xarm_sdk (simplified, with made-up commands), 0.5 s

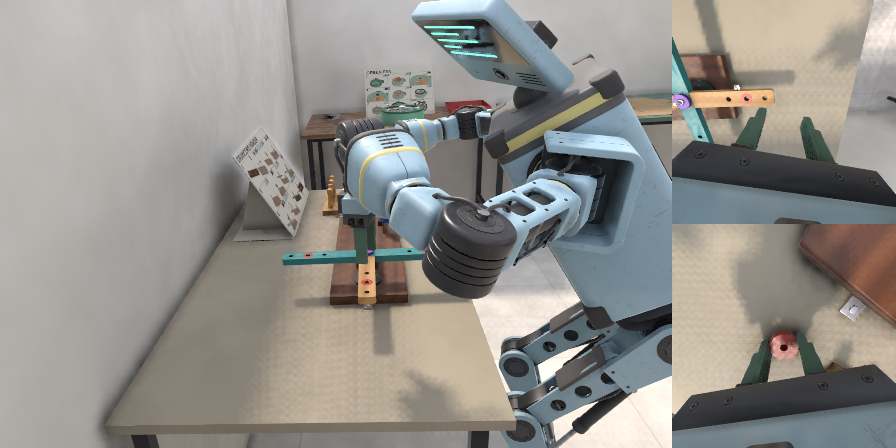R 559 -380 17, 0 0 -100, 50 87 0, 36. L 414 332 211, 0 1 -100, 0 100 1, 48. Base. Camera 181 1138 617, 31 -87 -38, -95 -31 -7
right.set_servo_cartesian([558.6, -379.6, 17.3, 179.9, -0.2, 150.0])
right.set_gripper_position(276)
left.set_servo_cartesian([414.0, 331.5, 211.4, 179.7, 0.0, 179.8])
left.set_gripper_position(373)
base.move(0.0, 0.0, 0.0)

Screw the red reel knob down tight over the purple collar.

right.set_servo_cartesian([551.5, -319.0, 90.5, 179.7, 0.0, 157.7])
right.set_gripper_position(204)
left.set_servo_cartesian([414.1, 331.6, 211.4, 179.7, 0.0, 179.8])
